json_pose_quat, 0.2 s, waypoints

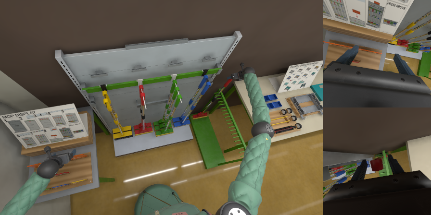R 938 -879 213, 42 -2 -91, -5 -100 0, 60. L 623 502 291, 50 -2 -86, -5 -100 0, 102. Base. Camera 339 67 1355, 37 -20 -91, -28 -95 9
{"right": {"position": [0.938, -0.879, 0.213], "rotation": [0.003, 0.976, -0.024, 0.216], "gripper": 0.060}, "left": {"position": [0.623, 0.502, 0.291], "rotation": [0.004, 0.965, -0.023, 0.261], "gripper": 0.102}, "base": [0.000, 0.000, 0.000]}

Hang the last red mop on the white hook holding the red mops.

{"right": {"position": [0.941, -0.880, 0.203], "rotation": [0.006, 0.975, -0.022, 0.221]}, "left": {"position": [0.621, 0.503, 0.293], "rotation": [0.004, 0.964, -0.025, 0.266]}}
